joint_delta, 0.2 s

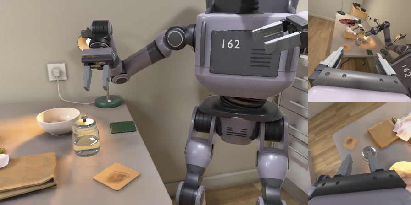R joints -2 56 36 125 -105 92 4, 401 -421 209, 64 20 -74, 24 -97 -5, 47. L joints 54 28 -21 127 -92 76 10, 373 45 356, 21 -92 -33, -95 -27 17, 94. Torso joints 283. Camera 1114 8 441, -89 -30 -34, -32 95 -1

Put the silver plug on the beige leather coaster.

R536571406467481501583500
